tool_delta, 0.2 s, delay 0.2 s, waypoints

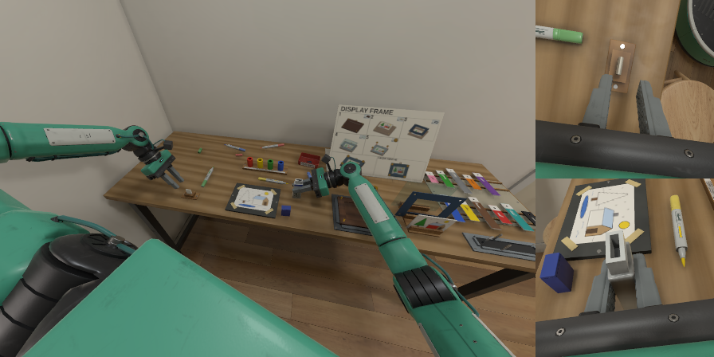R 112 534 496, -90 43 8, 9 1 100, 18. L -352 508 500, 42 91 -7, -18 0 -98, 26. Base. Head 28 44. Camera 590, 0 70 72, 100 0 0

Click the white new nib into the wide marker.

R500500500500500500482 L507494529501500500500 B500500500
